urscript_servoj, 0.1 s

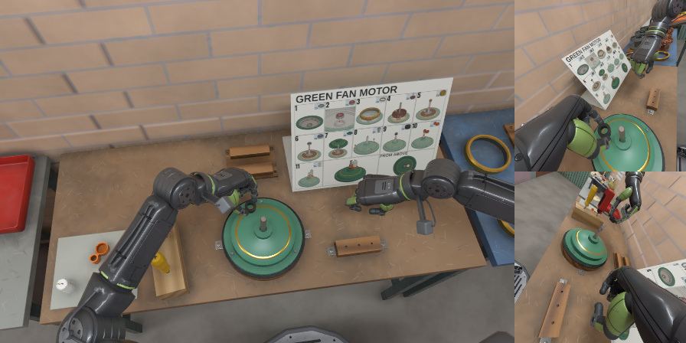R joints 77 54 -89 108 92 -49 -20, 448 -134 915, -1 0 -100, 35 94 0, 7, tips 18 31 106, 18 63 108, 7 43 74, -9 40 66, -21 39 60. L joints 55 50 -49 100 92 -67 5, 477 148 977, -25 -31 -92, -76 65 -1, 12, tips 16 -27 124, 15 -64 125, 7 -45 63, -10 -43 56, -22 -42 50. Torso joints 432. Base. Camera 139 171 1799, 45 -6 -89, -13 -99 0
servoj([1.3514, 0.9350, -1.5460, 1.8795, 1.6117, -0.8523, -0.3477]) # right
rq_move(236) # right
set_thumb([0.018, 0.031, 0.106]) # right
set_index([0.018, 0.063, 0.108]) # right
set_middle([0.007, 0.043, 0.074]) # right
set_ring([-0.009, 0.040, 0.066]) # right
set_little([-0.021, 0.039, 0.060]) # right
servoj([0.9664, 0.8777, -0.8625, 1.7520, 1.5978, -1.1714, 0.0902]) # left
rq_move(222) # left
set_thumb([0.016, -0.027, 0.124]) # left
set_index([0.015, -0.064, 0.125]) # left
set_middle([0.007, -0.045, 0.063]) # left
set_ring([-0.010, -0.043, 0.056]) # left
set_little([-0.022, -0.042, 0.050]) # left
set_torso([0.432])
set_base([0.000, 0.000, 0.0000])

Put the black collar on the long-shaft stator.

set_index([0.018, 0.064, 0.108]) # right
set_middle([0.007, 0.043, 0.073]) # right
set_ring([-0.010, 0.040, 0.065]) # right
set_little([-0.022, 0.039, 0.059]) # right
servoj([0.9606, 0.8789, -0.8622, 1.7635, 1.5945, -1.1641, 0.0983]) # left
rq_move(255) # left
set_thumb([0.017, -0.038, 0.121]) # left
set_index([0.016, -0.053, 0.122]) # left
set_ring([-0.011, -0.043, 0.056]) # left
set_little([-0.021, -0.041, 0.051]) # left
set_base([0.000, 0.000, -0.0002])
